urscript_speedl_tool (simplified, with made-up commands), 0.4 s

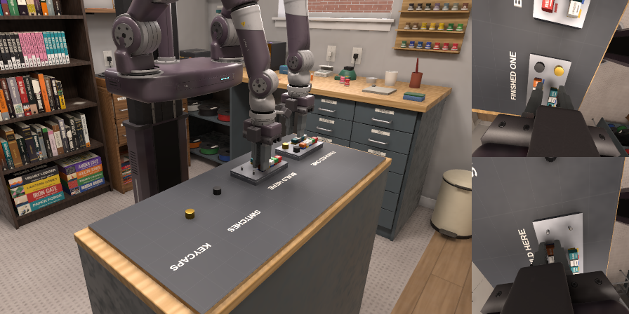R 72 386 849, 0 100 0, -75 1 66, 17. L 195 356 1036, 0 100 0, -76 0 65, 30. Base. Camera 1283, 0 40 92, 100 -1 0

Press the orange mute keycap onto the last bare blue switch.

right: speedl(in_tool([0.001, 0.002, 0.013, 0.00, 0.00, 0.00]), a=5)
right: rq_move(255)
left: speedl(in_tool([0.000, 0.001, 0.000, 0.00, 0.00, 0.00]), a=5)
left: rq_move(173)
set_base([0.000, 0.000, 0.000])
